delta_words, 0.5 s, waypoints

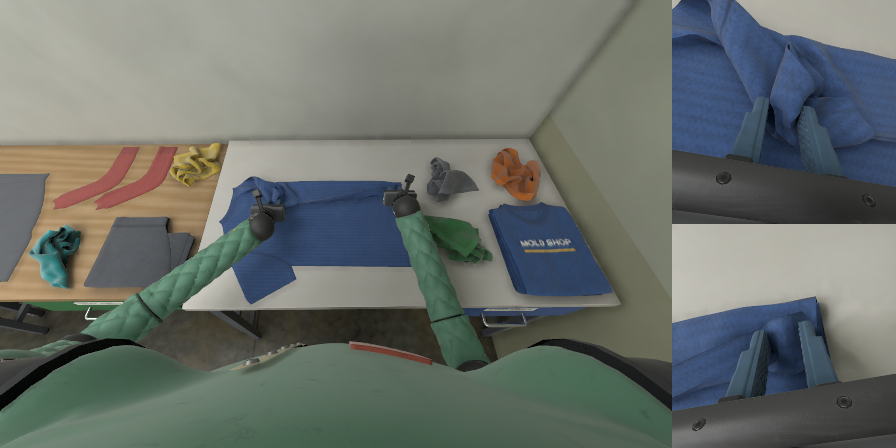R 228 828 665, 1 55 83, 100 0 -1, 27. L -231 826 600, 0 55 84, 100 0 -1, 27. Base. Head 0 58. Camera 1675, 0 85 52, 100 0 0

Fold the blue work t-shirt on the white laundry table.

R right 2 up 8 near 82 tipnear 5 open 6 L left 7 up 10 near 80 tipnear 5 open 8 B500500500 E500500
